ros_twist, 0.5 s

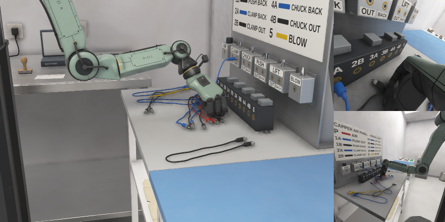R 634 -14 -1, 22 9 -97, 39 -92 0, 0, tips 23 46 128, 25 63 131, 8 53 78, -14 51 69. Base. Camera 219 -1326 477, 17 93 -32, 98 -18 -1

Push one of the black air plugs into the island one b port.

twist: {linear: {x: 0.000, y: 0.000, z: 0.000}, angular: {x: 0.00, y: 0.00, z: 0.00}}
gripper: {position: 0.001}
thumb: {thumb_x: 0.000, thumb_y: 0.000, thumb_z: 0.000}
index: {index_x: 0.000, index_y: 0.000, index_z: 0.000}
middle: {middle_x: 0.000, middle_y: 0.000, middle_z: 0.000}
ring: {ring_x: 0.000, ring_y: 0.000, ring_z: 0.000}
cmd_vel: {linear: {x: 0.000, y: 0.000}, angular: {z: 0.000}}
